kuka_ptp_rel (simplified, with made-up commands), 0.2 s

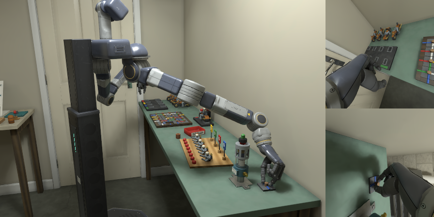R joints 69 74 -112 30 57 -61 45, 331 -752 25, -49 -1 -87, 26 -96 -13, 4, tips 15 32 125, 16 58 126, 6 44 74, -10 40 66, -21 39 59. L joints 61 41 -35 93 22 -88 7, 503 467 173, 1 0 -100, -91 -42 0, 20, tips 15 -22 125, 15 -72 126, 6 -44 74, -10 -40 66, -21 -40 59. Torso joints 611. Base. Camera -519 -1276 566, 55 79 -25, 82 -58 -2

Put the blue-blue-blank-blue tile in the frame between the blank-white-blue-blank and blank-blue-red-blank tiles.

R: PTP_REL {A1 0.93, A2 1.12, A3 0.26, A4 1.99, A5 -0.18, A6 -1.11, A7 0.19}
R: GRIP(0.0)
R: SET_thumb({thumb_x -0.1, thumb_y 1.9, thumb_z -0.9})
R: SET_index({index_x 0.0, index_y -2.4, index_z -0.9})
R: SET_middle({middle_x 0.1, middle_y 0.6, middle_z -2.3})
R: SET_ring({ring_x 0.0, ring_y 0.0, ring_z -2.0})
R: SET_little({little_x 0.0, little_y 0.0, little_z -2.0})
L: PTP_REL {A1 0.05, A2 -0.02, A3 0.02, A4 0.02, A5 0.03, A6 0.00, A7 -0.05}
